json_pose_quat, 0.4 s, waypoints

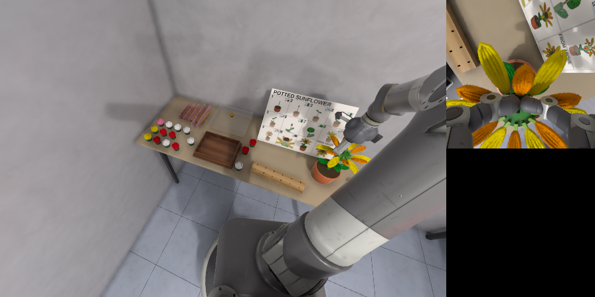R 498 -297 211, 8 1 -100, 71 -70 5, 0, tips 0 -13 158, 30 111 167, 0 9 160, -30 111 167. Base. Camera 13 164 812, 58 6 -81, 10 -99 0
{"arm": {"position": [0.498, -0.297, 0.211], "rotation": [0.012, 0.921, 0.387, 0.037], "gripper": 0.000, "thumb": [0.000, -0.013, 0.158], "index": [0.030, 0.111, 0.167], "middle": [0.000, 0.009, 0.160], "ring": [-0.030, 0.111, 0.167]}, "base": [0.000, 0.000, 0.000]}

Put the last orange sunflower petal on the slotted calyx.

{"arm": {"gripper": 0.008, "thumb": [0.000, -0.017, 0.158], "middle": [0.000, 0.014, 0.160]}}
